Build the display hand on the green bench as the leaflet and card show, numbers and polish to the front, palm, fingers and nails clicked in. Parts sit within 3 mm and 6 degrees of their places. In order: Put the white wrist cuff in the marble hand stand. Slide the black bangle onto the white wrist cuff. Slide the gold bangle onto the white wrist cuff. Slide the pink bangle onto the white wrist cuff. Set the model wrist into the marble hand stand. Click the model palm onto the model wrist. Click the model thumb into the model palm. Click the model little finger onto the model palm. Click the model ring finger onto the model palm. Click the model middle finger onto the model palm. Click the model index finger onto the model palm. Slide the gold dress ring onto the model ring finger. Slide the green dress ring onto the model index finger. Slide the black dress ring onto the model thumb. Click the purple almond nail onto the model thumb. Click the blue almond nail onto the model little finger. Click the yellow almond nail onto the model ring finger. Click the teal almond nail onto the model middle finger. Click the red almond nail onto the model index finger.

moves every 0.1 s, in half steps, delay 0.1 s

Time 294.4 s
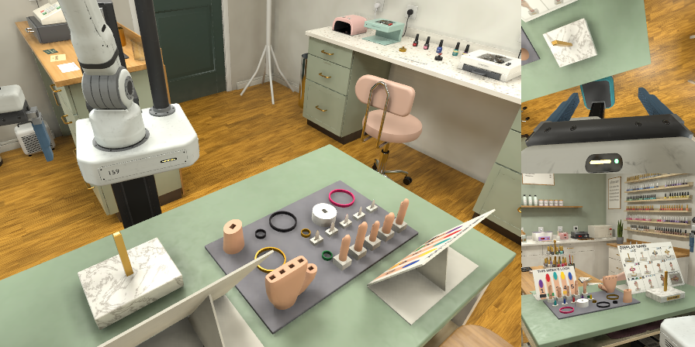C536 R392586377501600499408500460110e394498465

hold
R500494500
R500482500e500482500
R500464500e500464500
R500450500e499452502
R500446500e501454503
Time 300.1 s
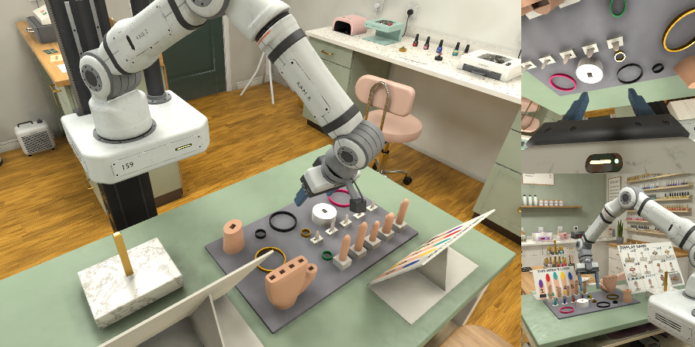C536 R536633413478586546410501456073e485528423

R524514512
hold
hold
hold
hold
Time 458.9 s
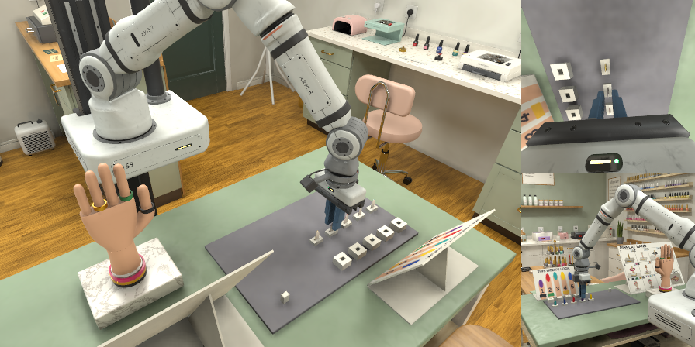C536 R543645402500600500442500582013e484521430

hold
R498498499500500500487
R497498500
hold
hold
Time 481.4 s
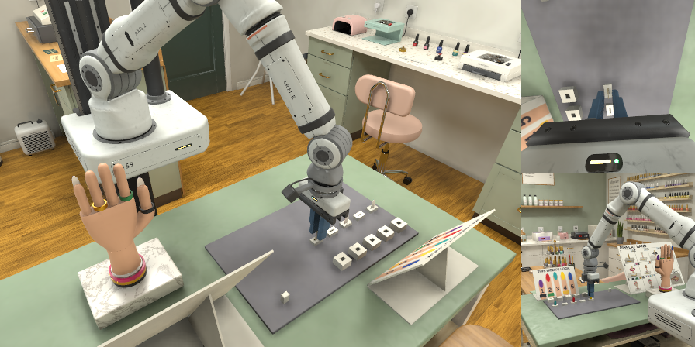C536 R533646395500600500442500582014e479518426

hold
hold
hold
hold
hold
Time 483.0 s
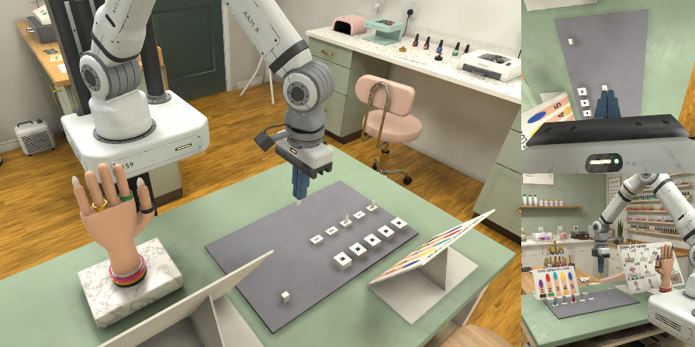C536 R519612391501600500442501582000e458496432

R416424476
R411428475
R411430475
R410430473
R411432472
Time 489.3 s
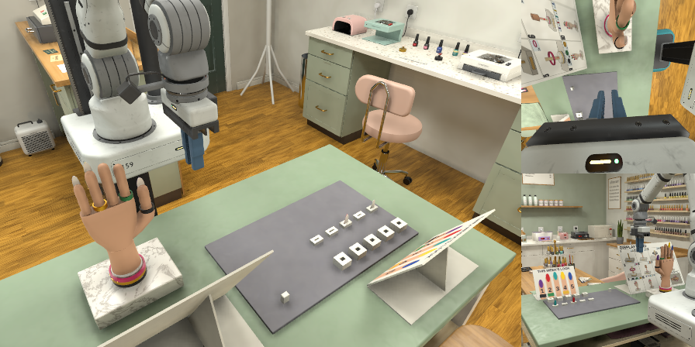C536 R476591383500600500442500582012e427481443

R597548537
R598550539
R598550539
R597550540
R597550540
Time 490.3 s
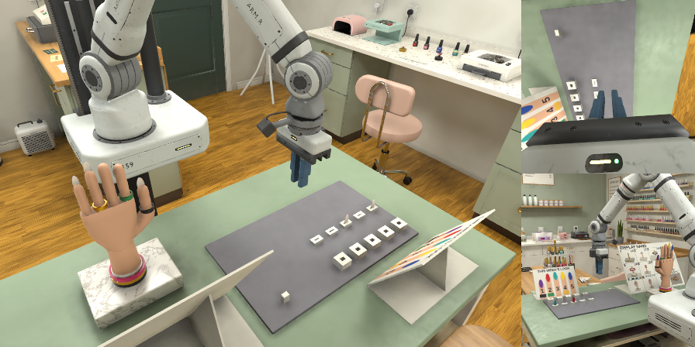C536 R526616404500600500442500582012e463498437

R598548539
R598550539
R598550539
R598550539
R598550539
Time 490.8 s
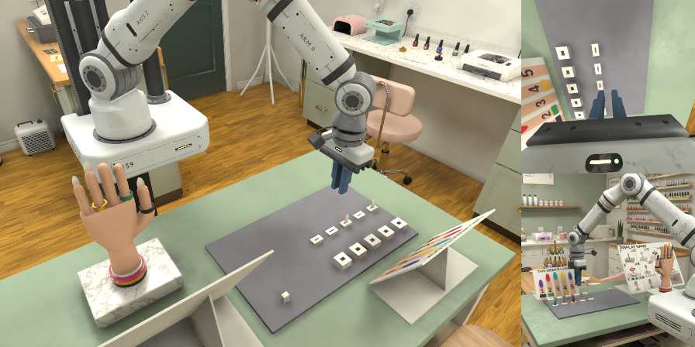C536 R551628414500600500442500582012e482514439

R595548539
R590546537
R572538529
R551526520
R528512508
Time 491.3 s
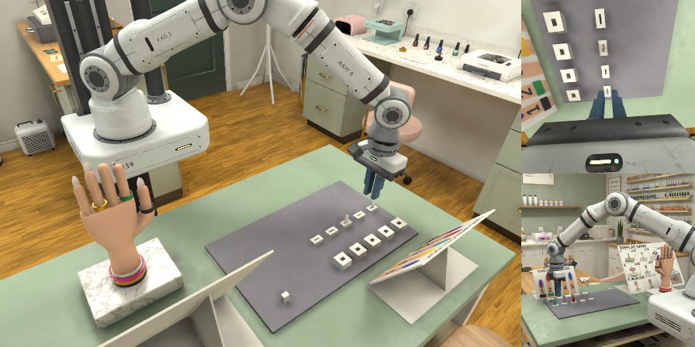C536 R571639422500600500442500582012e495532443

R509504502
hold
hold
hold
R499516502
R499532504
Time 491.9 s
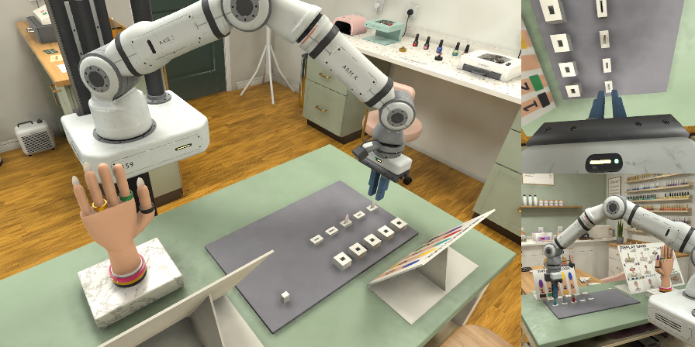C536 R573639423501600500442500582012e495533443

R499534504
R502520501
R500508500
hold
hold
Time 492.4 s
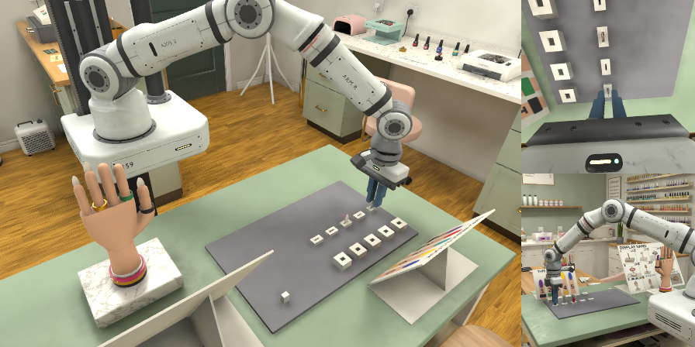C536 R573645423501600500442500582012e497536443

R500498500500500500488
hold
hold
hold
hold
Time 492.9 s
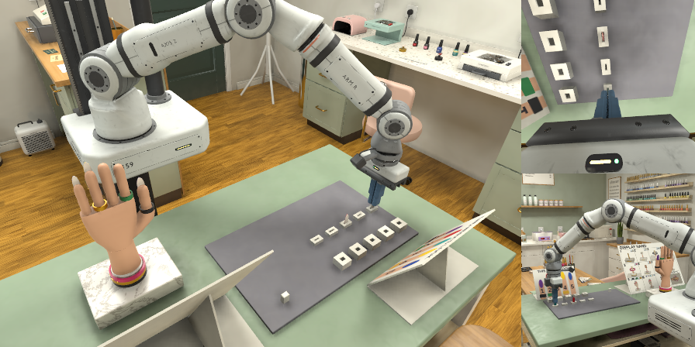C536 R573645423501600500442500582001e497536443

hold
R500486500
R498472499
R494452498
R485438496
R471420488
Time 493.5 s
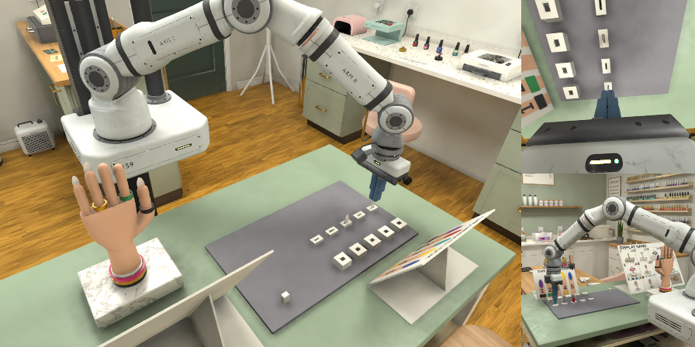C536 R572638423501600500442500582001e494530443

R453412481
R435414474
R424422469
R415432467
R410438463
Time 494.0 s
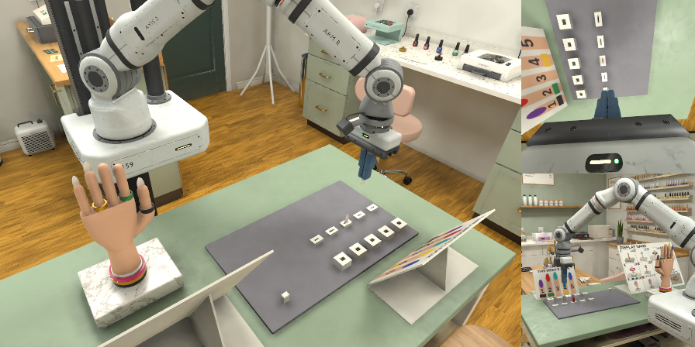C536 R557618417501600500442501582001e479510442

R406446462
R403450463
R402456461
R402458461
R400460460
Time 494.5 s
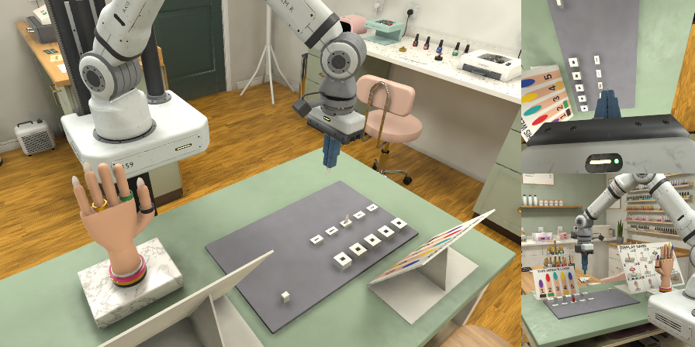C536 R533605407501600500442501582001e460494440

R400460460
R400460460
R400462460
R400462460
R400462460
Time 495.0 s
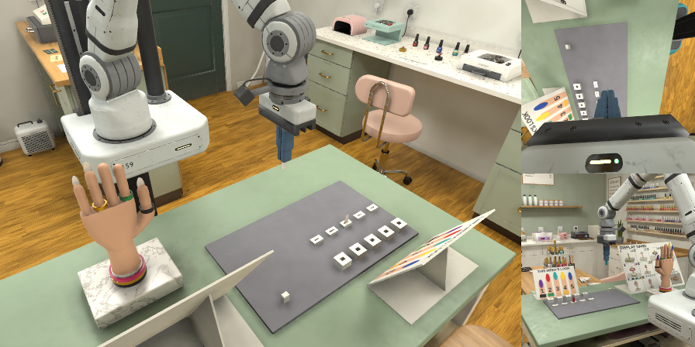C536 R507595397501600500442501582001e441485442

R400462460
R402462461
R401460459
R401460459
R401462459
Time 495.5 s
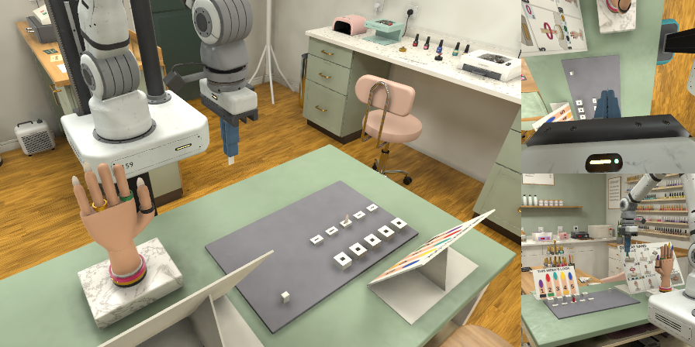C536 R484586388502600500442501582001e428480445

R400462460
R400462460
R400462460
R401462459
R403462457
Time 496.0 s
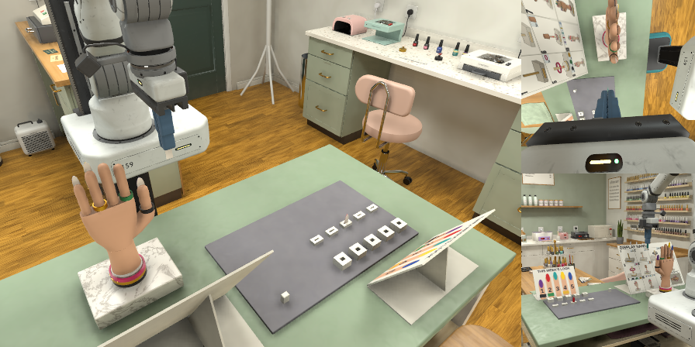C536 R456575377502600500442501582001e415477451

R409466462
R421474467
R446496478
R472514487
R492516494
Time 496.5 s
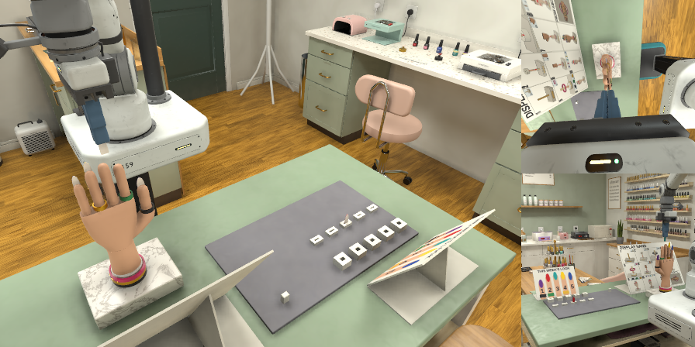C536 R437570369501600500442501582001e412477451

hold
R500500500
hold
hold
R500508500
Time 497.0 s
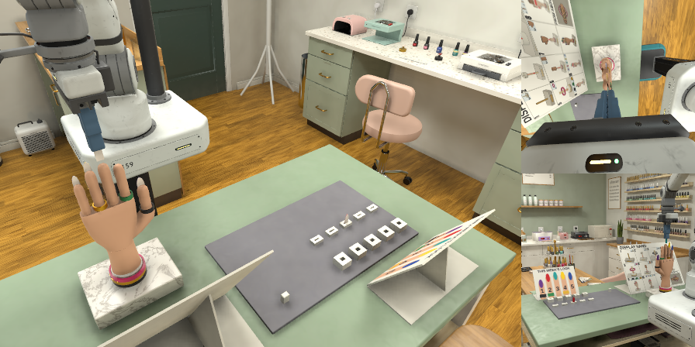C536 R437571368501600500442501582001e412477451

R500518500
R500522500
R501518498
R500512500
R500510500
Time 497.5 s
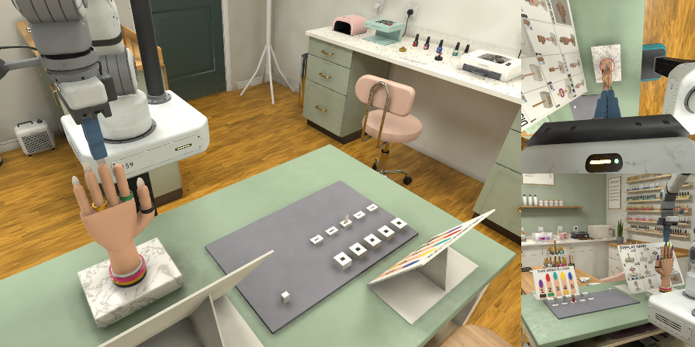C536 R437576368501600500442501582001e413477449

R500510500
R500510500
R500510500
R499514502
R500518500
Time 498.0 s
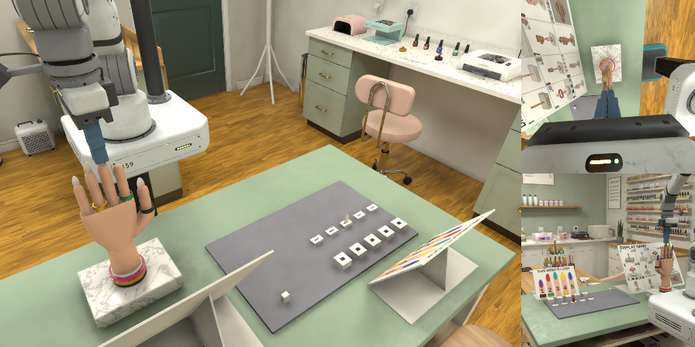C536 R437577368501600499442501582001e413478448

R500520500
R500520500
R500518500
R500506500
R500496500
R500492500
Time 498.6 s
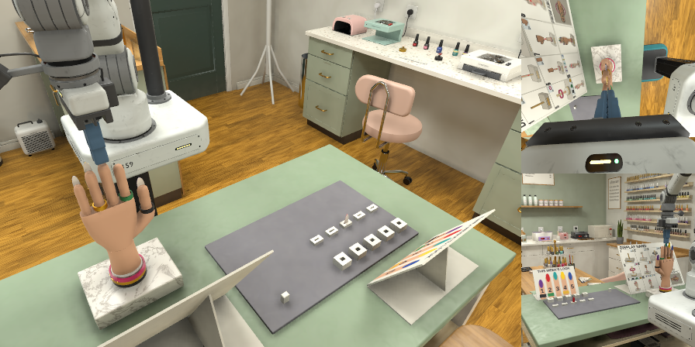C536 R437577368501600499442501582001e413478448

hold
hold
R500492500500500500511
hold
hold
hold
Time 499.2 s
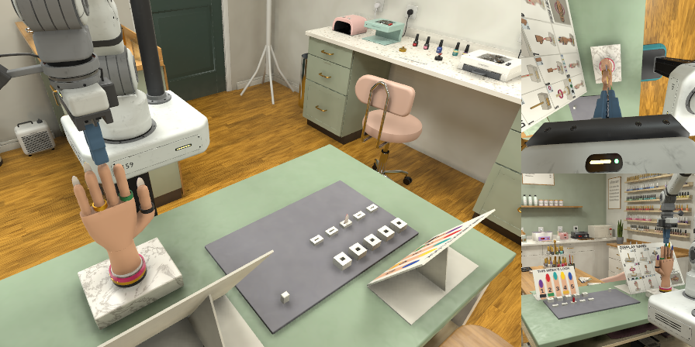C536 R437576368501600500442500582011e413478448

hold
R500502500
hold
hold
hold
R500480500
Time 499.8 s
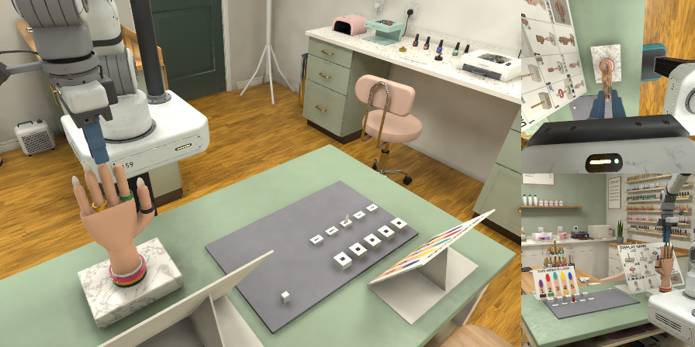C536 R437576368501600500442500582011e413478449

R506462502500500500503
R526466509
R548490517
R572520524
R588542530
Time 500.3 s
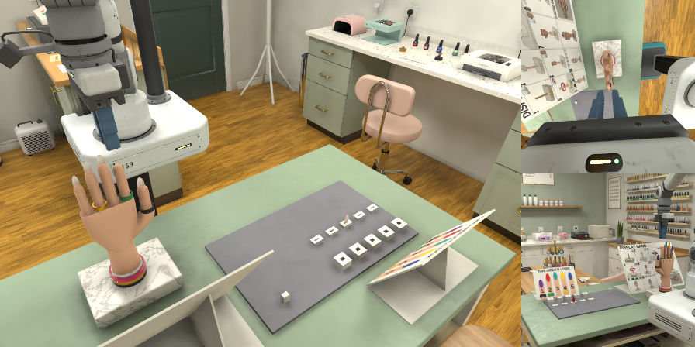C536 R443572371500600500442501582014e413477451

R592556533
R592558533
R592558533
R595558533
R595560533
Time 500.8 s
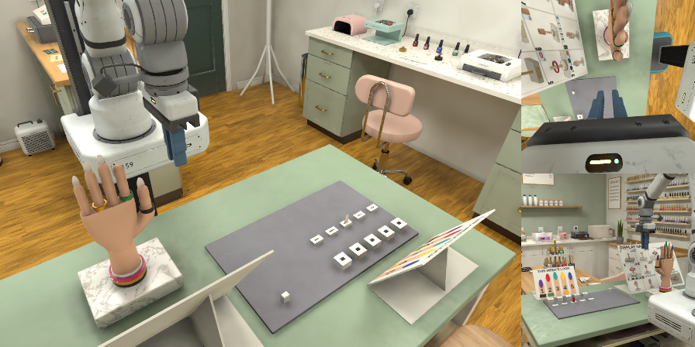C536 R467586379500600500442500582014e421479446

R593560532
R593560532
R593558532
R593558532
R593560532
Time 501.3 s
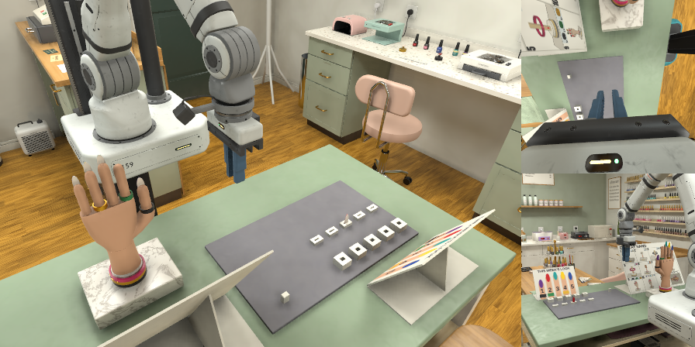C536 R494602388500600500442500582014e440486437

R593560532
R595560533
R595558533
R593558532
R593558532
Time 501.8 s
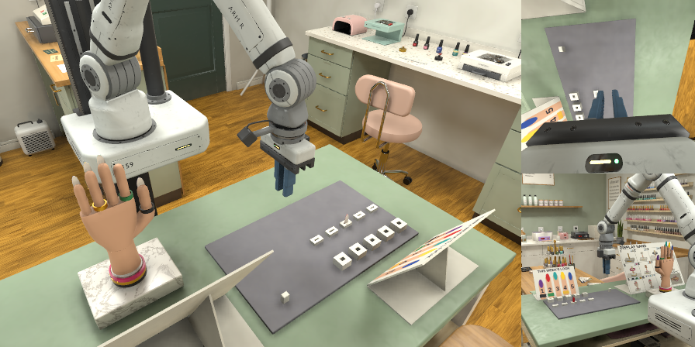C536 R518617397500600500442500582014e459496433

R593560532
R593560532
R593560532
R592558531
R588554530
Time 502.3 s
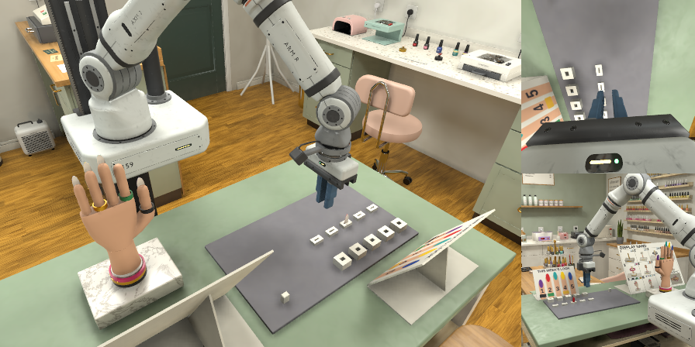C536 R542633405500600500442500582014e478512434

R572544524
R550532519
R525516508
R509504502
hold
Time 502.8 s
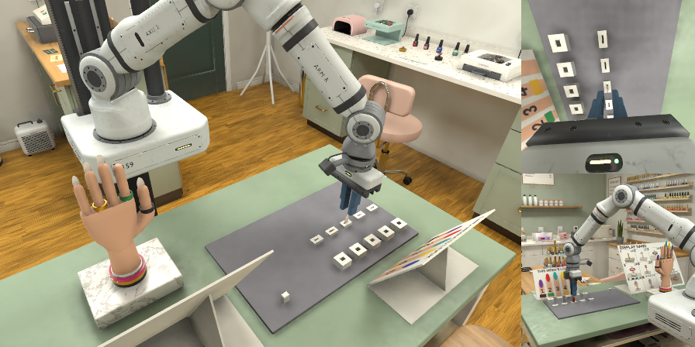C536 R553640409500600500442500582014e486522435

hold
hold
R500516500
R501532498
R501532498
R500520500
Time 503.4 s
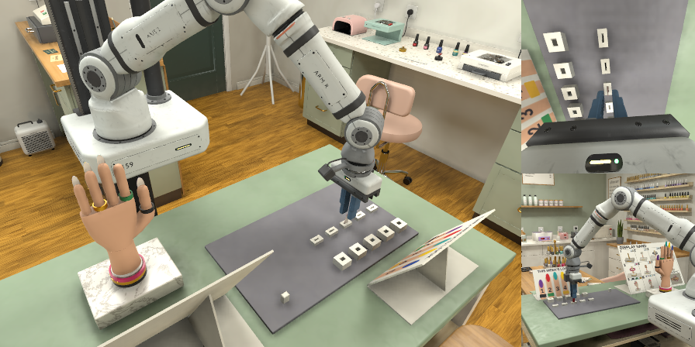C536 R553644409500600500442500582014e487524435

hold
hold
hold
R500500500498500499485
hold
R500498500500500500500
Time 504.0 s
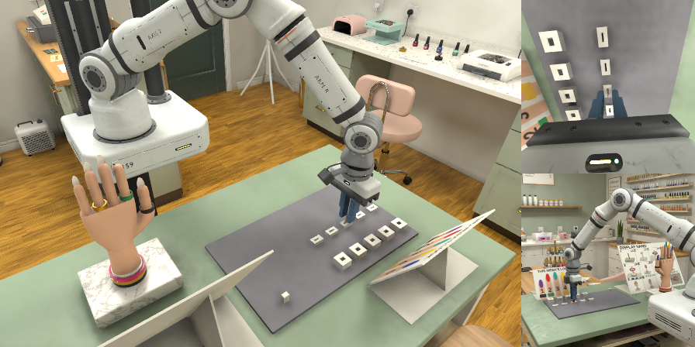C536 R553645409501600500442501582009e488525434

hold
hold
hold
R500488500
R500472500
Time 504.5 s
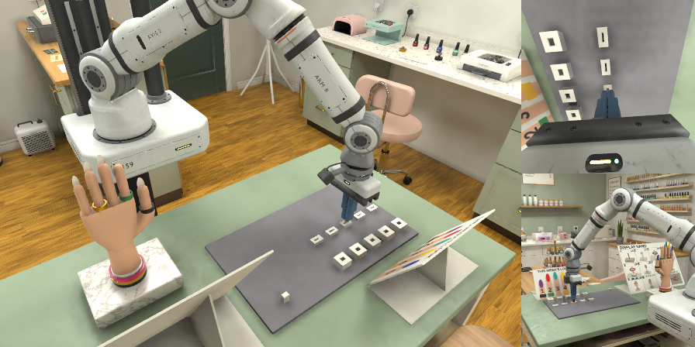C536 R553645409501600500442500582000e488525434

R496452499
R487440497
R471424491
R455412485
R439410480
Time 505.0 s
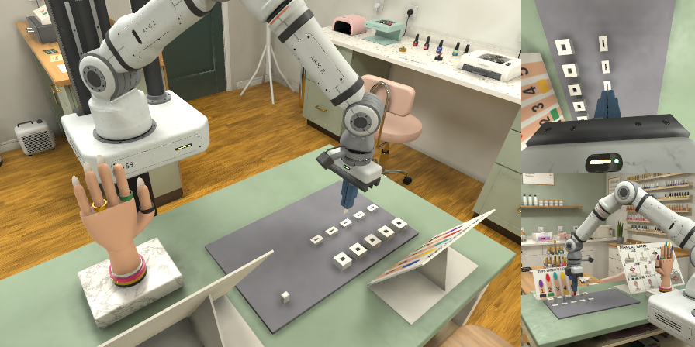C536 R549631408501600500442501582000e479513436

R428418476
R420430474
R414436472
R410440471
R408444469
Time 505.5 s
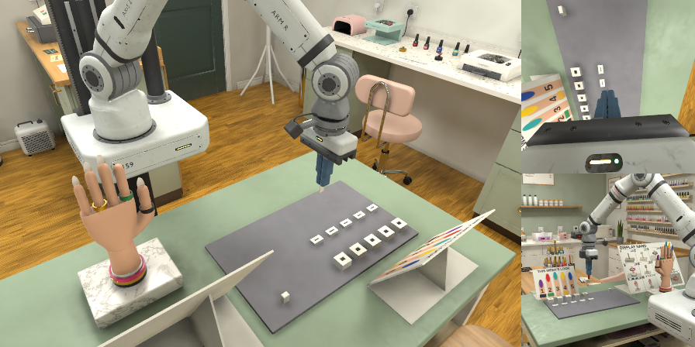C536 R532613402501600500442501582000e465499436

R407448468
R404452468
R404454468
R404456468
R404458468
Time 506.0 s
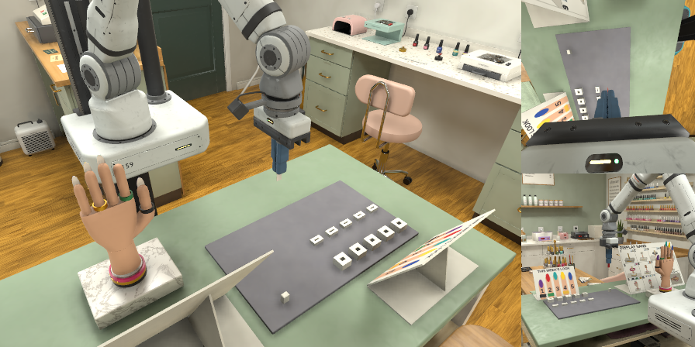C536 R505598393502600500442501582000e442486439

R401458469
R402456467
R402456467
R404456468
R404456468
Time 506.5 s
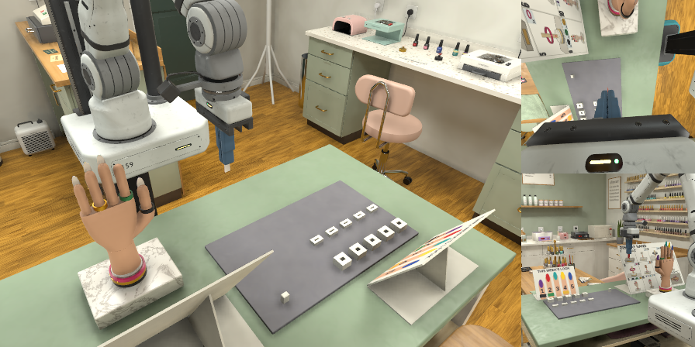C536 R482588386502600500442501582000e428481443

R402456467
R402456467
R403456465
R405458467
R411464469
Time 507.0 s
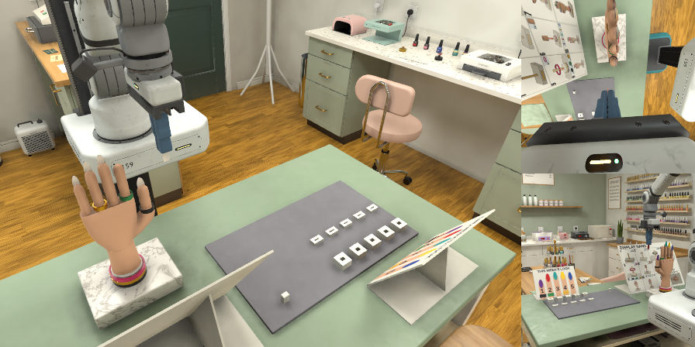C536 R457577377502600500442501582000e416477450

R424472472
R450492481
R475512489
R491516495
hold
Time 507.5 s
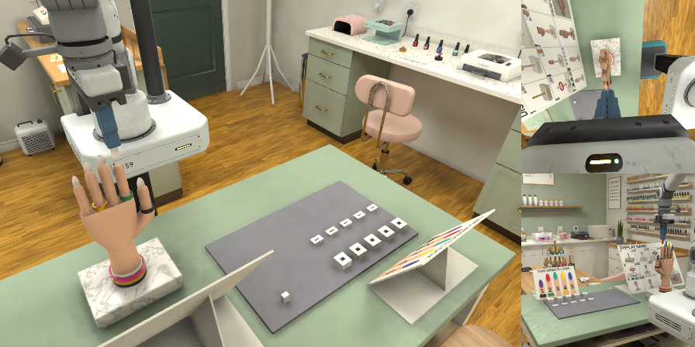C536 R441574372501600500442501582000e413477452

hold
hold
hold
R502510501
R502518501
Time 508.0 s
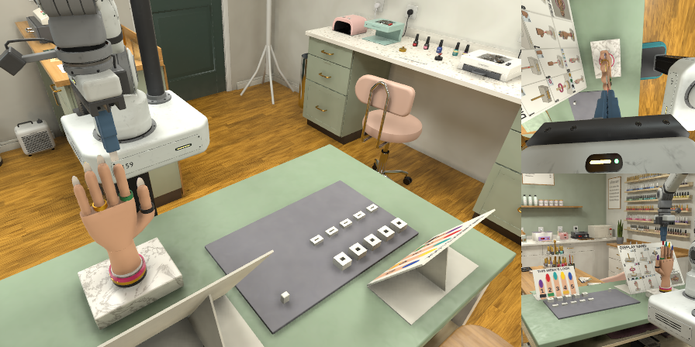C536 R441574371501600500442501582000e413477452

R503520500
R503518497
R500514500
R500510500
R500508500
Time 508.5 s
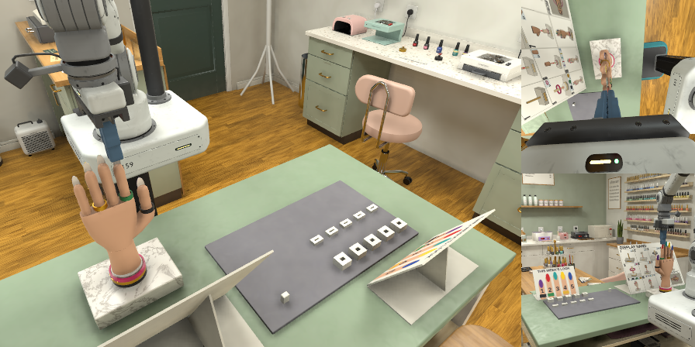C536 R441579372501600500442501582000e413477450

R500510500
R500512500
R500514500
R500516500
R500520500
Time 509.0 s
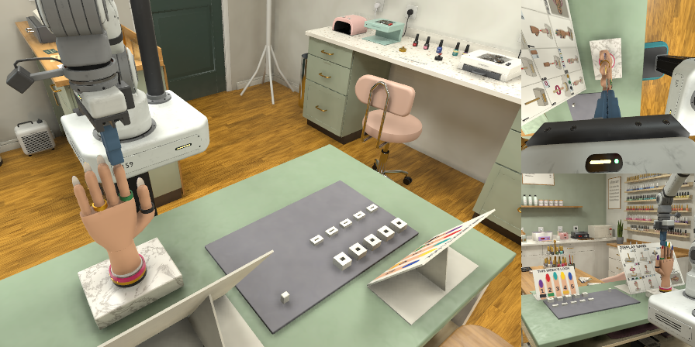C536 R441580371501600499442501582000e414477449

hold
R502516501
R502506501
R500494500
R500492500
hold
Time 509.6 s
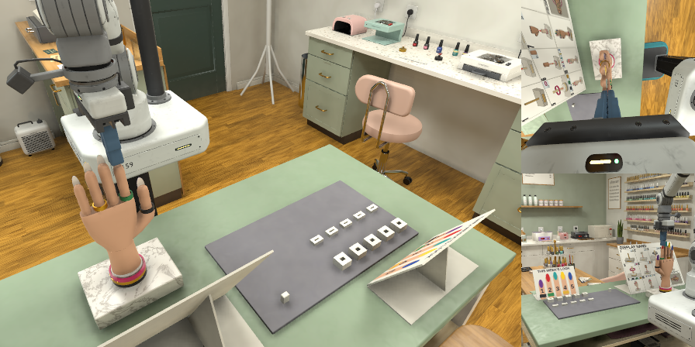C536 R441580371501600500442500582000e414478449

hold
R502492501500500500512
hold
hold
hold
hold
